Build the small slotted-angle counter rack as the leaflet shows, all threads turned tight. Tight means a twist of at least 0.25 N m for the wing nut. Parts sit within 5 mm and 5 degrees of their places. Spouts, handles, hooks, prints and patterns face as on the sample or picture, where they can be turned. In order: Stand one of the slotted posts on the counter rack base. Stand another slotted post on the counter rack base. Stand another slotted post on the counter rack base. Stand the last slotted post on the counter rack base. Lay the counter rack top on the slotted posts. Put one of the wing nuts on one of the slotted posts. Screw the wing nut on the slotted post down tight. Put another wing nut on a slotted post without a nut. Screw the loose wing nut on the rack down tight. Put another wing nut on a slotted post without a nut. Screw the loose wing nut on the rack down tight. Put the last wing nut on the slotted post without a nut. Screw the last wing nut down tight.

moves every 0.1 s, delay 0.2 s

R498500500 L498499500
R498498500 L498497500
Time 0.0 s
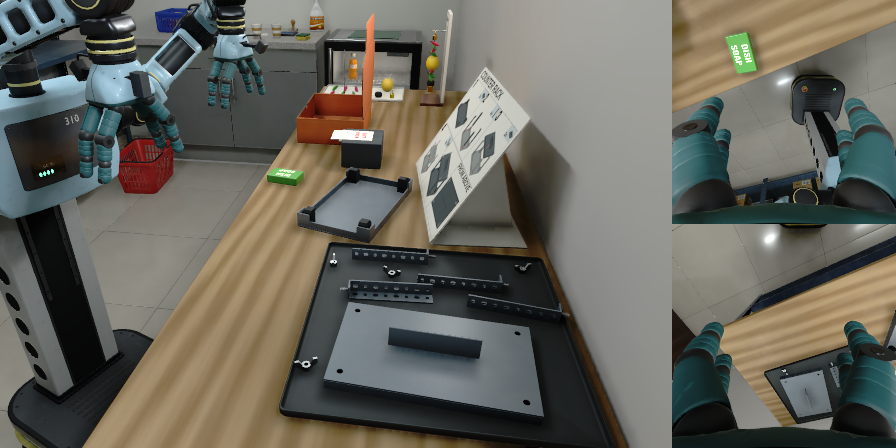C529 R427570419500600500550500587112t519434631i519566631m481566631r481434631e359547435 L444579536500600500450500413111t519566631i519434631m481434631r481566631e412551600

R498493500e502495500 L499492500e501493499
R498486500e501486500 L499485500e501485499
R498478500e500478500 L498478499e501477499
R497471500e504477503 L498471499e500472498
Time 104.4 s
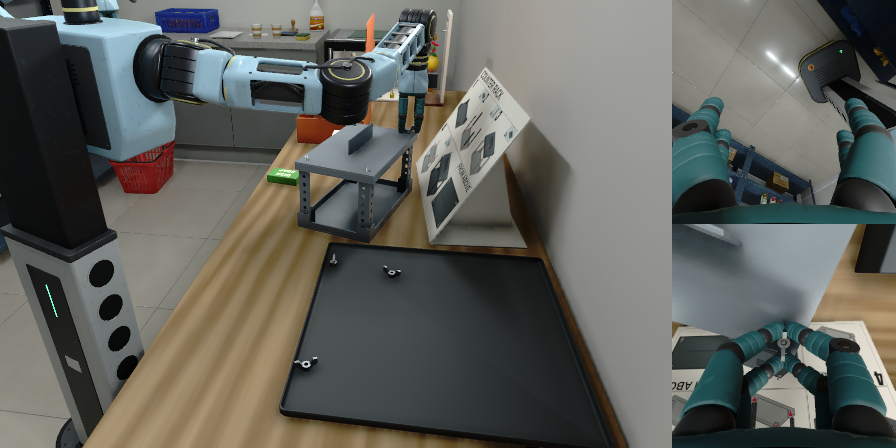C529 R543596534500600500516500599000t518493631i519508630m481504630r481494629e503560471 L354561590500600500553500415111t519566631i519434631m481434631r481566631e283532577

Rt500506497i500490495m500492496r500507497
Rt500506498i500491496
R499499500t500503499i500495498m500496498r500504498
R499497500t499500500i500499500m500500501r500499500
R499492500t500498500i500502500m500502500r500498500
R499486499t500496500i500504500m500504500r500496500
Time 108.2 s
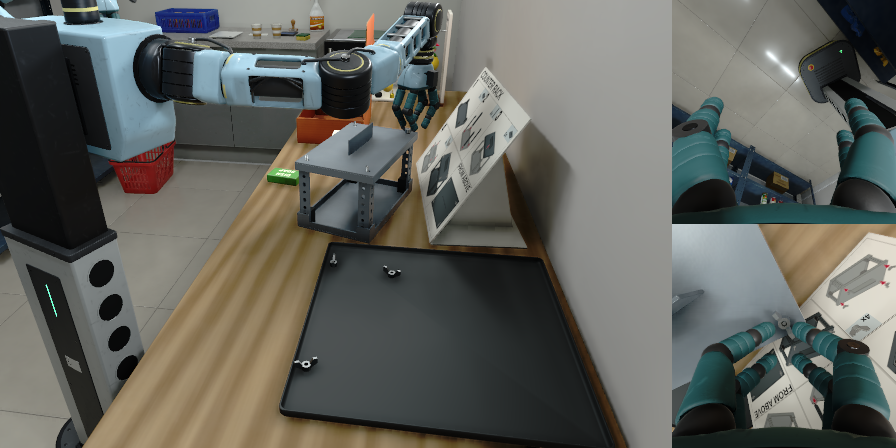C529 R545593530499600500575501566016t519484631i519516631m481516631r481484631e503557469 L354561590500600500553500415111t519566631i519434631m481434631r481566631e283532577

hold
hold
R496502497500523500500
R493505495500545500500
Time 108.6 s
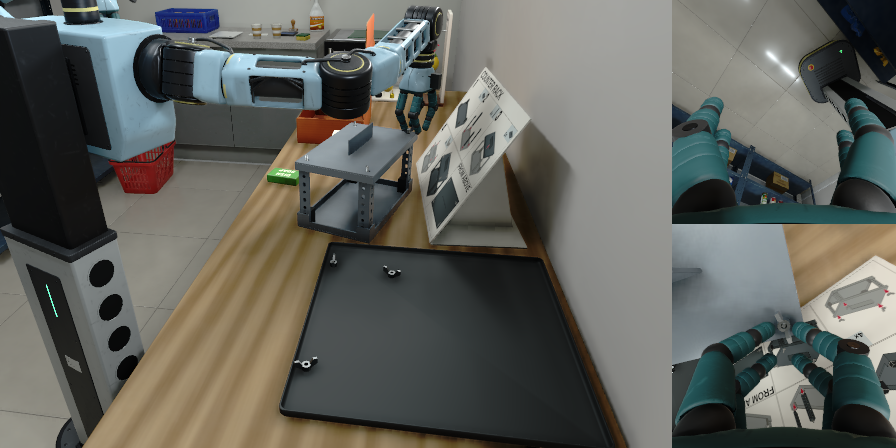C529 R546595531500600500565500576016t519484631i519516631m481516631r481484631e503557469 L354561590500600500553500415111t519566631i519434631m481434631r481566631e283532576

R490504494500563500500
R488502495500568500500
R488500497500570500500
R488499500500571500500
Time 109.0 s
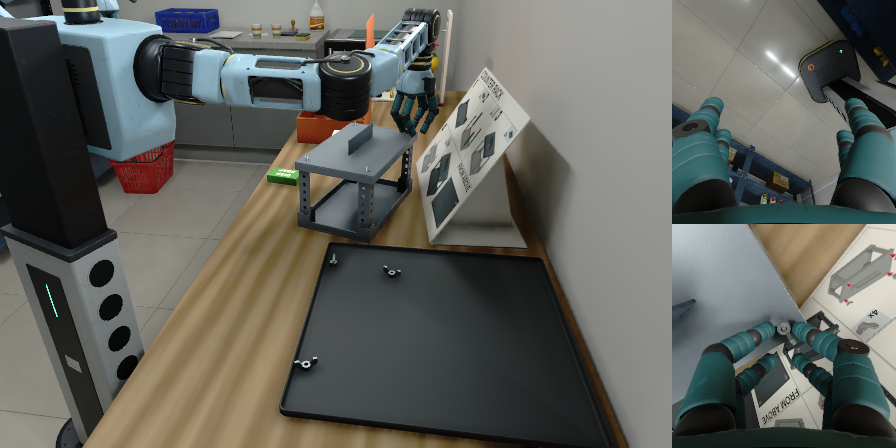C529 R544596530500600500585500553016t519484631i519516631m481516631r481484631e503557467 L354561590500600500553500415111t519566631i519434631m481434631r481566631e283532577

R488499502500572500500e500497497
R489499504500572500500
R490499506500572500500
R492499508500572500500i500500501
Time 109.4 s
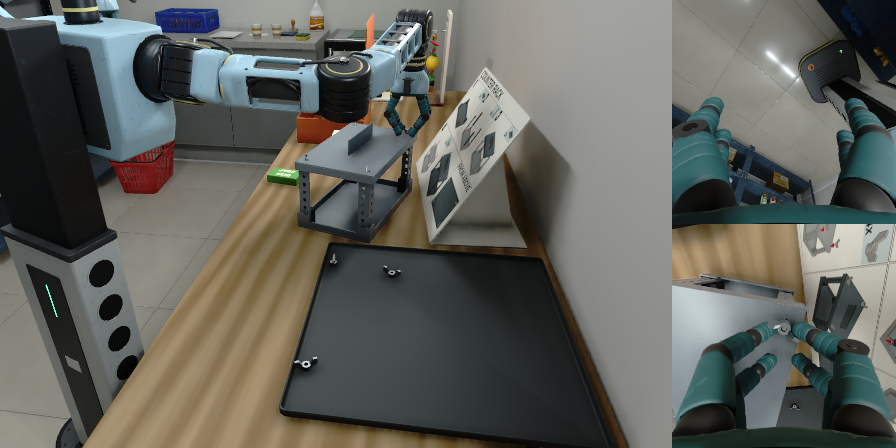C529 R540596530500600500593500464016t519484631i519516631m481516631r481484631e503557465 L354561590500600500553500415111t519566631i519434631m481434631r481566631e283532577

R494499510500571500500
R496500510500571500500
R498500510500572500500
R500499510500572500500
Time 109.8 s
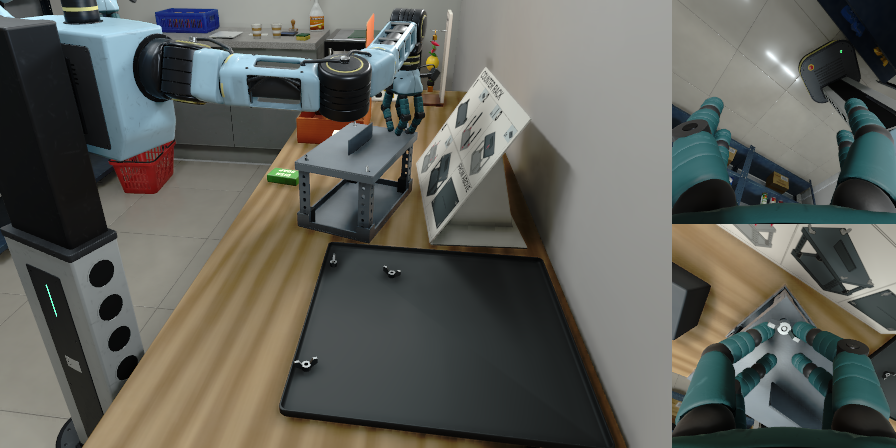C529 R538596532500600500535500407016t519484631i519516631m481516631r481484631e503557466 L354561590500600500553500415111t519566631i519434631m481434631r481566631e283532577

R503499510500572500500
R505499509500571500500
R507499507500571499500i500500499
R508499505500571499500
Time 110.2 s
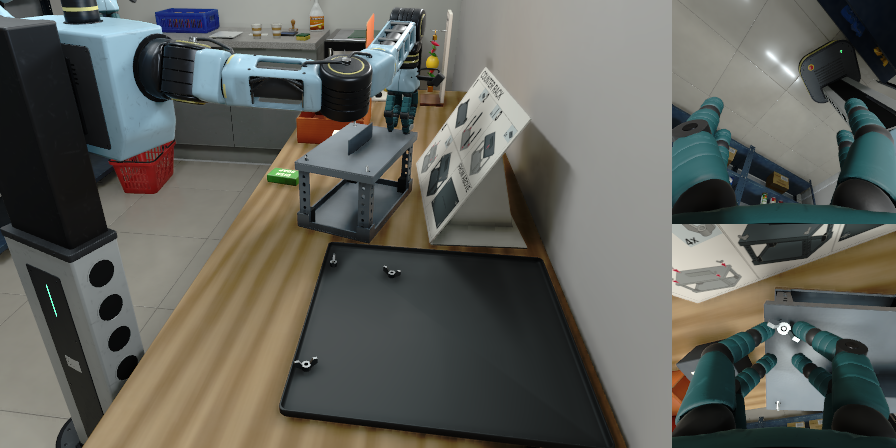C529 R538596536499600500454500411016t519484631i519516632m481516631r481484631e503558470 L354561590500600500553500415111t519566631i519434631m481434631r481566631e283532577

R509500503500572500500
R510500501500572500500
R510499499500572500500i500499500e501498508
R510499496500571500500
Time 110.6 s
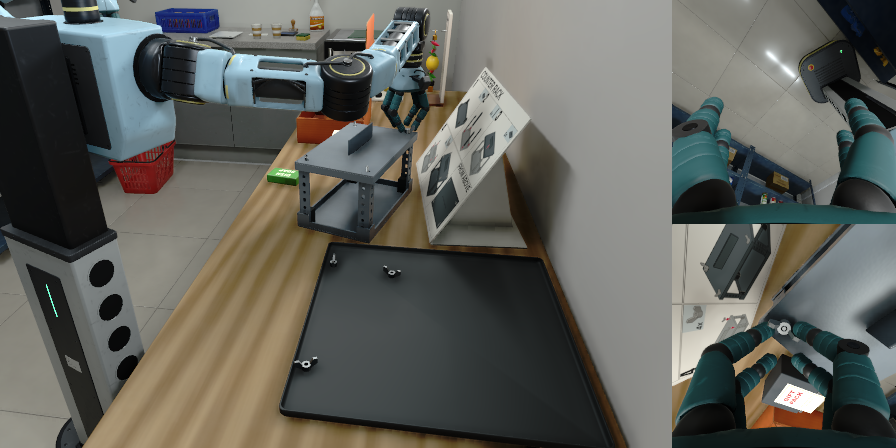C529 R540596538500600500406500465017t518484631i519517631m481516631r481484631e504559474 L354561590500600500553500415111t519566631i519434631m481434631r481566631e283532576

R509499494500571500500
R508499492500571500500
R506499491499572500500
R504499489499572500500
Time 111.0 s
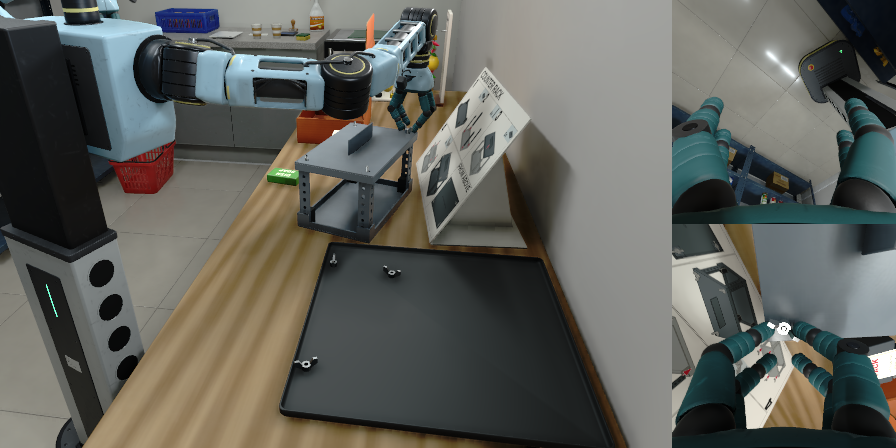C529 R544596538500600500411499547017t518484631i519516631m481516631r481484631e504559475 L354561590500600500553500415111t519566631i519434631m481434631r481566631e283533576

R501499489500571500500
R499499489500567500500
R498499492500548500500
R499499495500526500500
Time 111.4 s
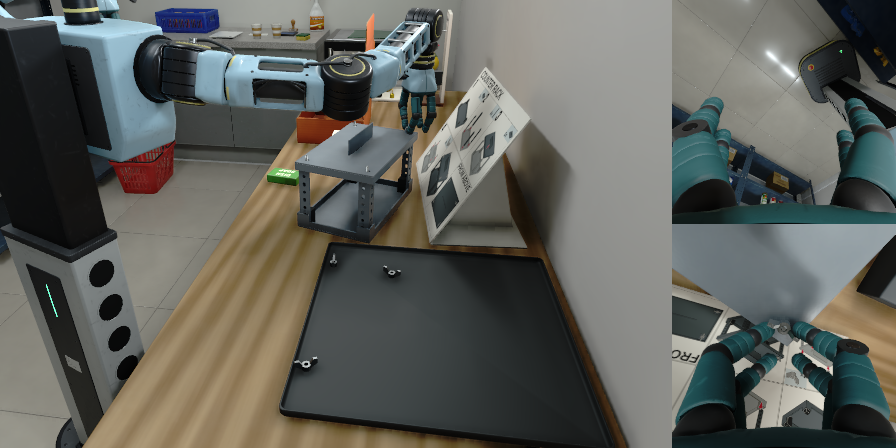C529 R547596534500600500486500599017t518484631i519516631m481516631r481484631e504559474 L354561590500600500553500415111t519566631i519434631m481434631r481566631e283532576

R499499498t500501500
R499499499
hold
hold
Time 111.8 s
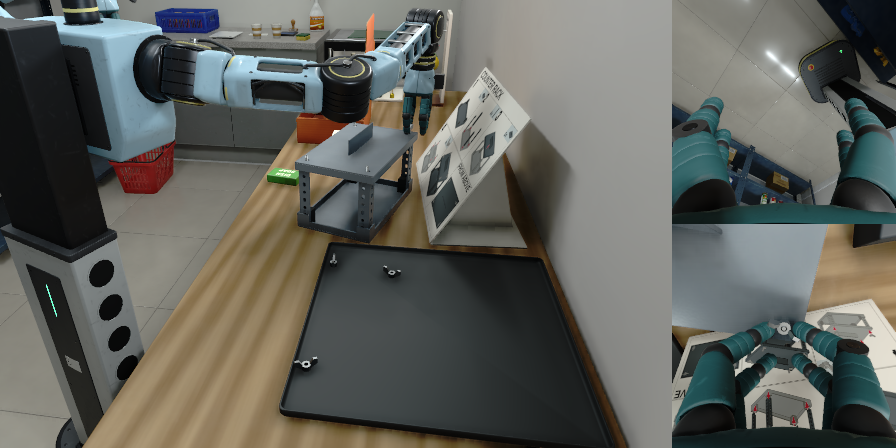C529 R546596533500600500528500596017t518484631i519516631m481516631r481484631e503559472 L354561590500600500553500415111t519566631i519434631m481434631r481566631e283532577

R499497503500477500500
R499495507500454500500t501501499
R498492510500437500500
R496491510500431500500
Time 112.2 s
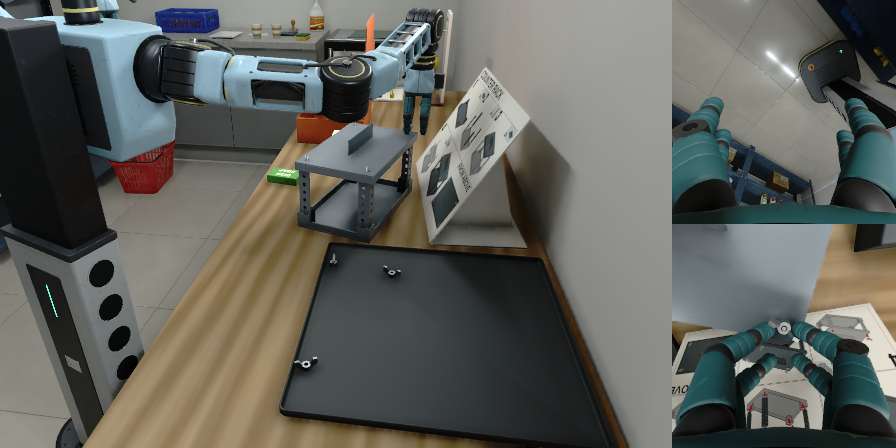C529 R546596533500600500516500599016t518484631i519516631m481516631r481484631e503559472 L354561590500600500553500415111t519566631i519434631m481434631r481566631e283532577

R494489509500430500500t500499500
R493490508500429500500
R491492507501429500500
R490494505501430500500
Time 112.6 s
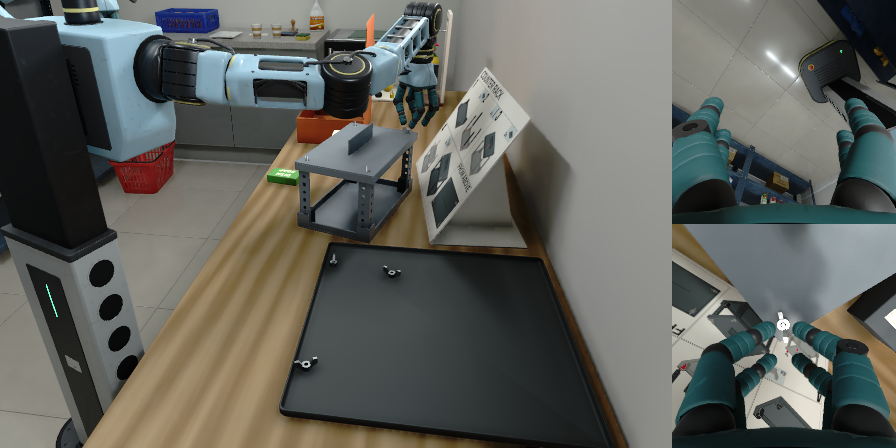C529 R545593537499600500440500580015t519484630i519516631m481516631r481484631e504559476 L354561590500600500553500415111t519566631i519434631m481434631r481566631e283532577

R488496503501430500500
R488498500500430499500
R488499498500429499500
R488500496500429500500
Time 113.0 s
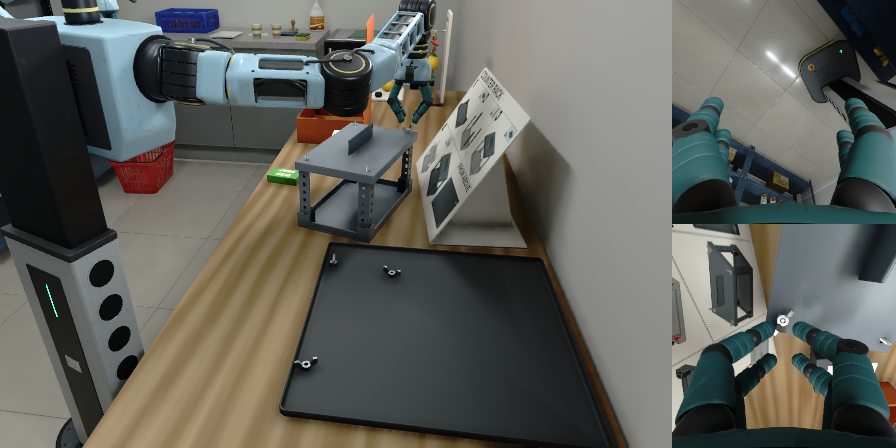C529 R543591539499600500402499520016t519484631i519516631m481516631r481484631e504558476 L354561590500600500553500415111t519566631i519434631m481434631r481566631e283532577

R489499494500429500500
R491499492500430500500
R493500490500430500500
R494502489500430500500
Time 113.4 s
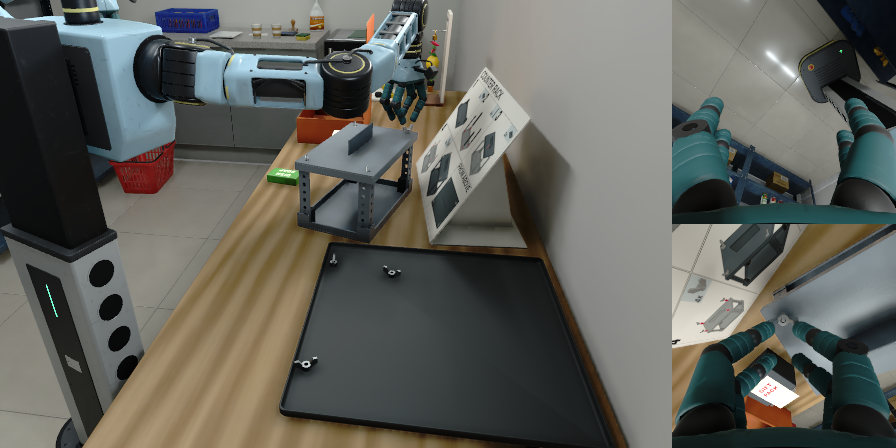C529 R539591538500600500419500441016t519484631i519516631m481516631r481484631e504558473 L354561590500600500553500415111t519566631i519434631m481434631r481566631e283533577

R496507488500430501500e499495486
R498512489500437500500e499497488
R499513495500475500500
R499511503500520500500
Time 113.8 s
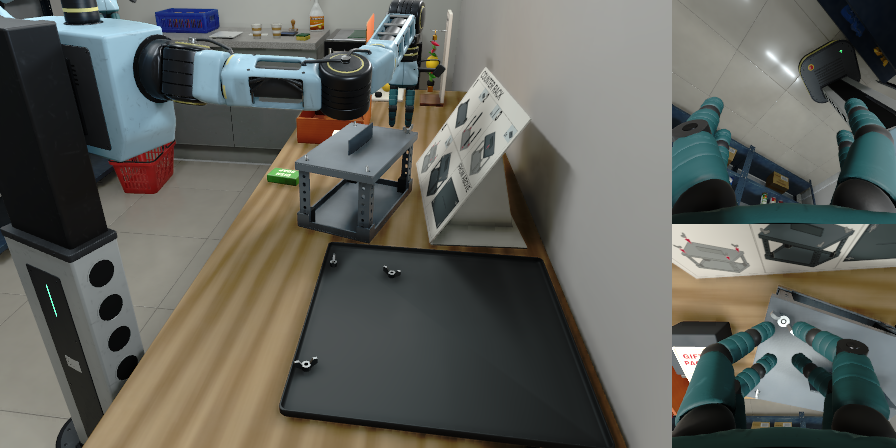C529 R537593534500600500499500400016t519484631i519516631m481516631r481484631e503557469 L354561590500600500553500415111t519566631i519434631m481434631r481566631e283532577

R500506508500553500500
R501502510500567500500
R504500510500570500500
R505499509500571500500
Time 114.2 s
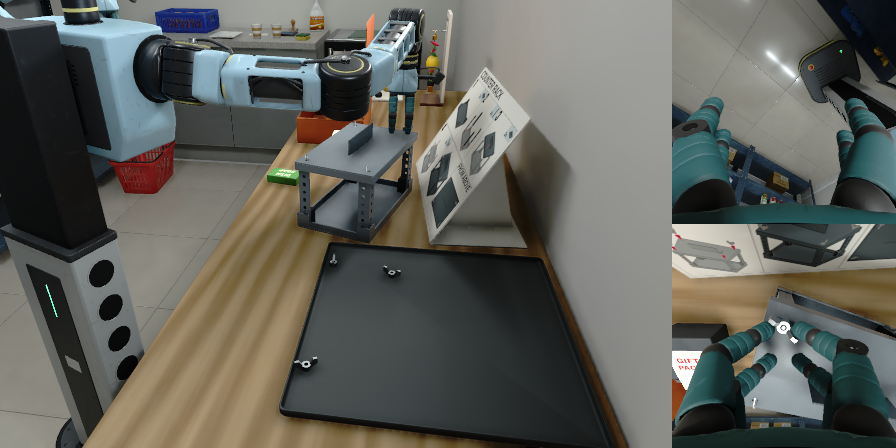C529 R537596535500600500479500402016t519484631i519516631m481516631r481484631e503558468 L354561590500600500553500415111t519566631i519434631m481434631r481566631e283532577

R507499507500571500500t499500501
R508499505500571500500
R510500503500571499500
R510500501500570499500t500501500
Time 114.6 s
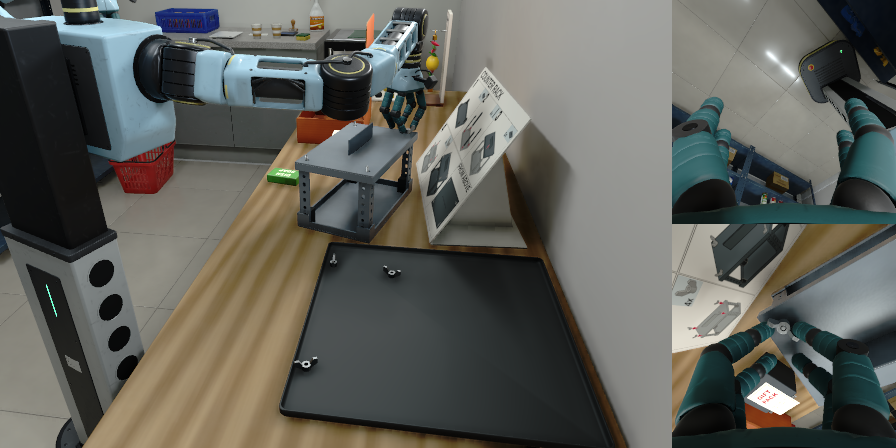C529 R539596538499600500419499441017t519483631i519516631m481516631r481484631e504559472 L354561590500600500553500415111t519566631i519434631m481434631r481566631e283532577

R510500498500570500500
R509499496500571500500
R509499494500571500500
R508499492500571500500
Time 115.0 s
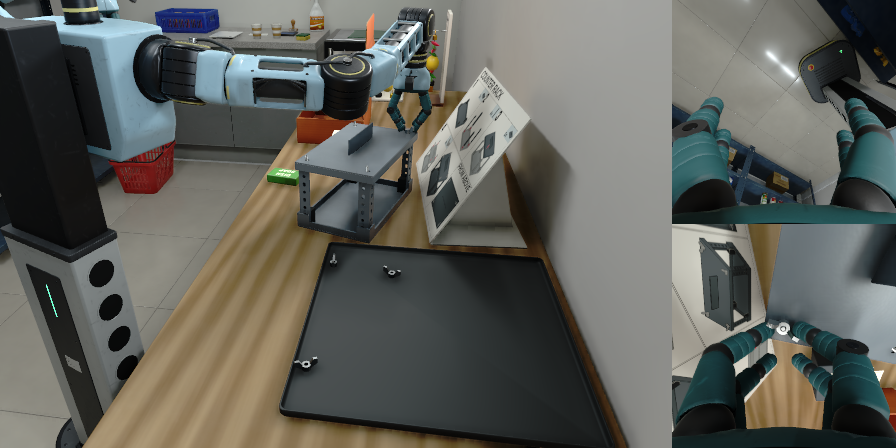C529 R543596538499600500404499529017t518483632i519516631m481516631r481484631e504559475 L354561590500600500553500415111t519566631i519434631m481434631r481566631e283532577

R506499490500571500500t501501499
R504499489500571500500e500498494
R501499488499571500500e500498493
R499499488500567500500e500499491
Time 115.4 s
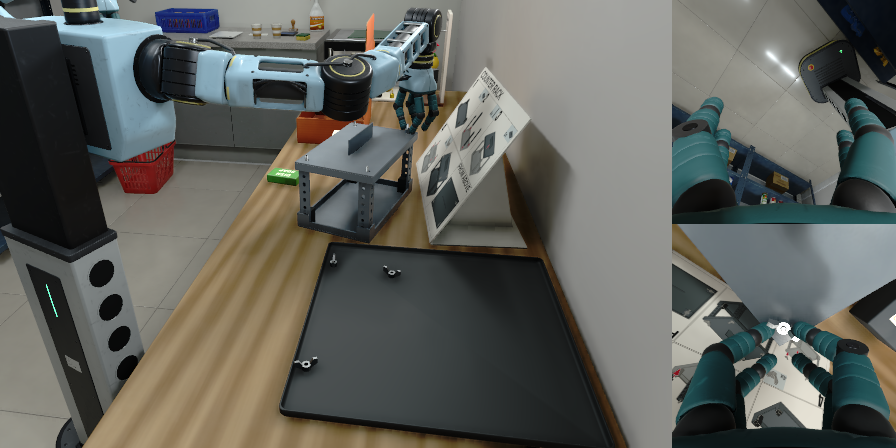C529 R546596536500600500458499591016t518484631i519516631m481516631r481484631e504560475 L354561590500600500553500415111t519566631i519434631m481434631r481566631e283532576

R498499492500547500500e500499494
R498499495500525500500t500501500
hold
R499499499
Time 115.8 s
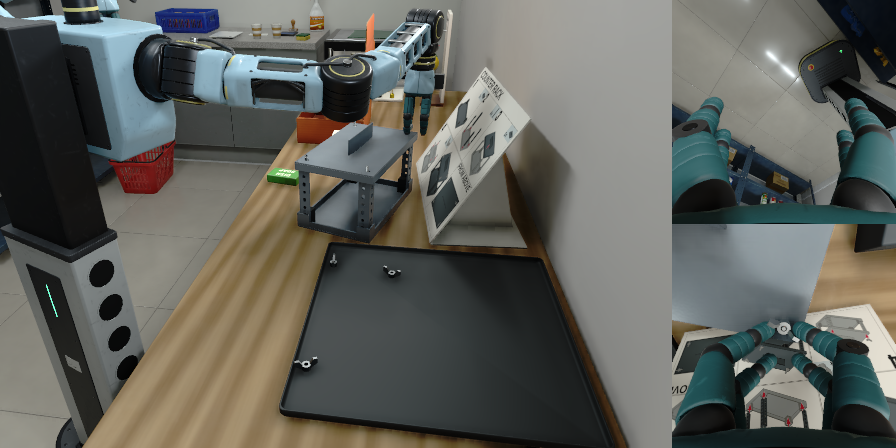C529 R546596533500600500525500597016t519484631i519516631m481516631r481484631e503559472 L354561590500600500553500415111t519566631i519434631m481434631r481566631e283532576

hold
hold
R499497503500477500500
R499495507500454500500
R498492510500437500500
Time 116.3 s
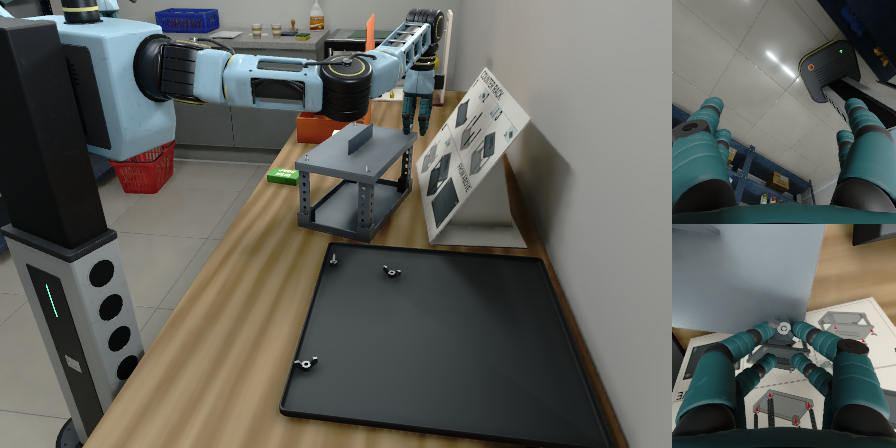C529 R546596532500600500529500596016t519484631i519516631m481516631r481484631e503559471 L354561590500600500553500415111t519566631i519434631m481434631r481566631e283532577

R497490510500432500500
R494489510501430500500t500499500
R493490508501429500500
R491491507501429500500
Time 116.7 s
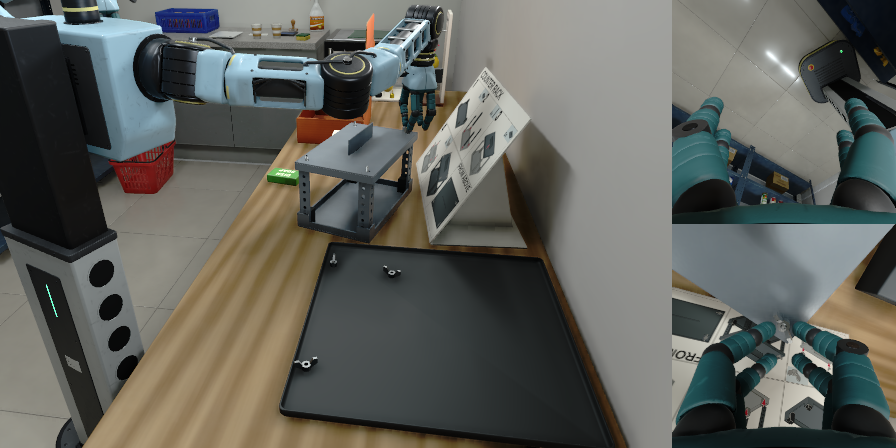C529 R546594535499600500469500595015t519485631i519516631m481516631r481484631e504558475 L354561590500600500553500415111t519566631i519434631m481434631r481566631e283532577

R489494505500429499500
R488496503500430499500
R488498501500430500500
R488499498500430500500
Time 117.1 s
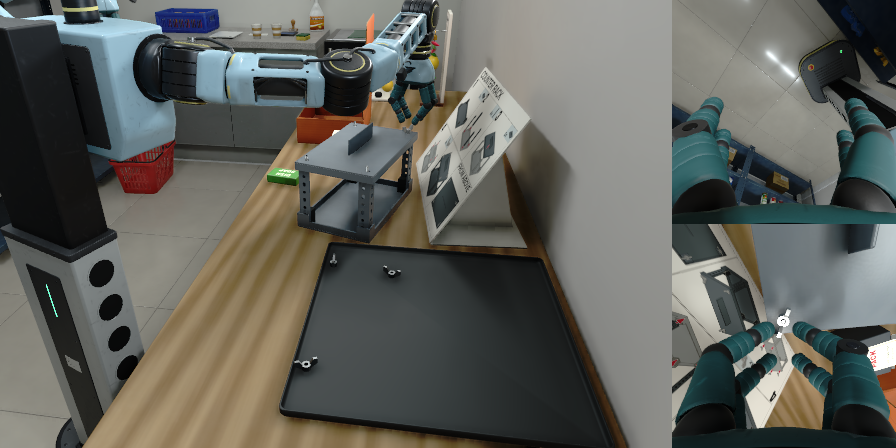C529 R544591538499600500409499541016t519484631i519516631m481516631r481484631e504557476 L354561590500600500553500415111t519566631i519434631m481434631r481566631e283532576

R488500496500430500500
R489499494500429500500
R491499492500429500500
R493500490500429500500
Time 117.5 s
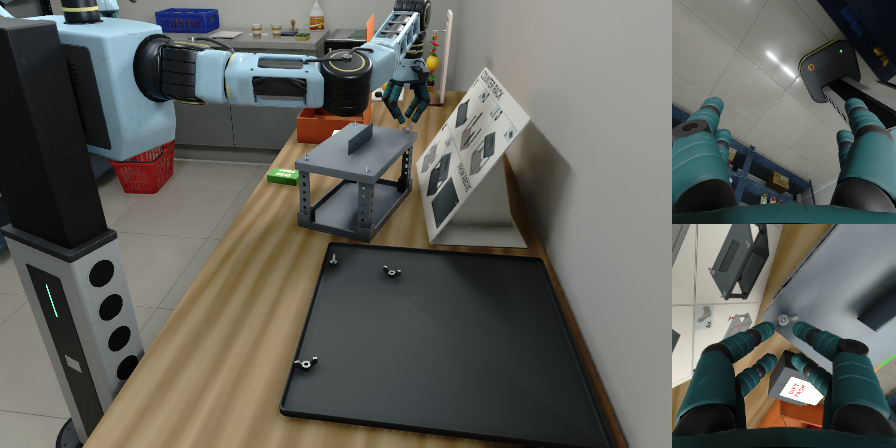C529 R540591538500600500408500461016t519484631i519516631m481516631r481484631e504557474 L354561590500600500553500415111t519566631i519434631m481434631r481566631e283532576

R494503489500430500500
R496508488500430500500
R498512489500437500500
R499513495500473501500
